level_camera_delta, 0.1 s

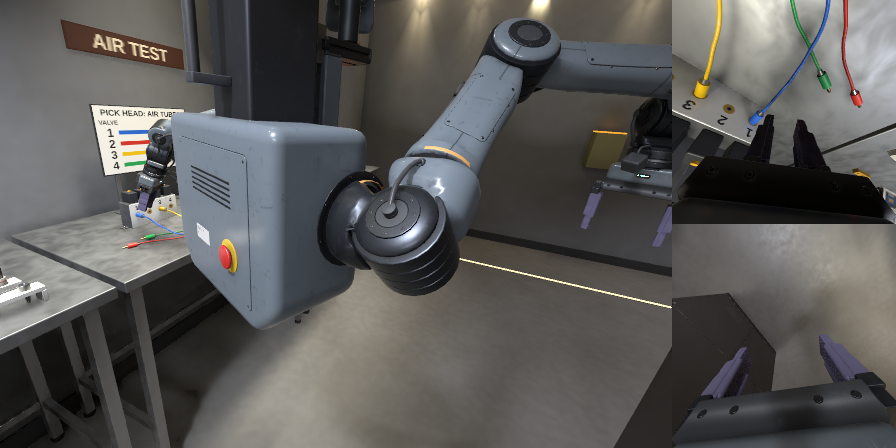R 561 173 537, 0 100 0, -68 0 73, 94. L -671 364 1047, -36 93 -4, 10 0 -100, 30. Base. Camera 470, 2 35 94, 100 -7 0

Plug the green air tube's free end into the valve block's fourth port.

R500500500 L514504484500482500500 B500500500
